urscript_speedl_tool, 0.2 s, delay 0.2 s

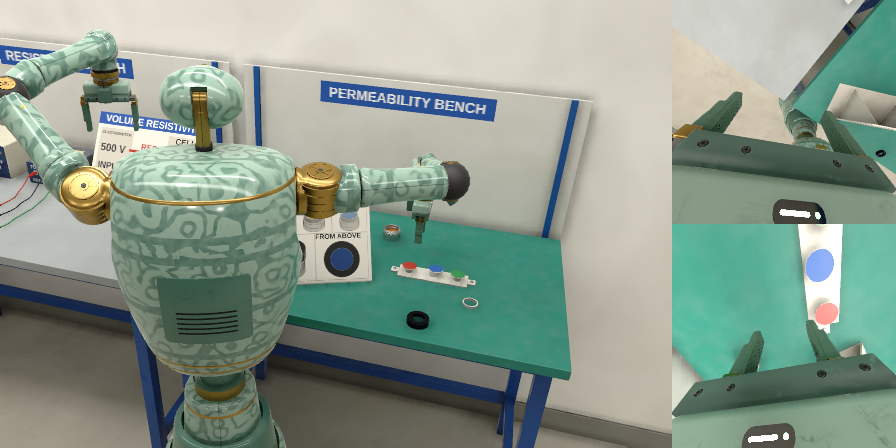R 277 883 1568, 1 100 0, -26 0 -97, 60. L -583 577 1568, 0 100 0, 99 0 12, 110. Base. Camera 976, 2 48 88, 100 -3 0

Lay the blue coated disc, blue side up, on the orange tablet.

speedl(in_tool([0.112, 0.118, 0.089, 0.00, 0.02, 0.05]), a=5) # right
rq_move(116) # right
speedl(in_tool([0.000, 0.000, 0.000, 0.00, 0.00, 0.00]), a=5) # left
rq_move(0) # left
set_base([0.000, 0.000, 0.00])
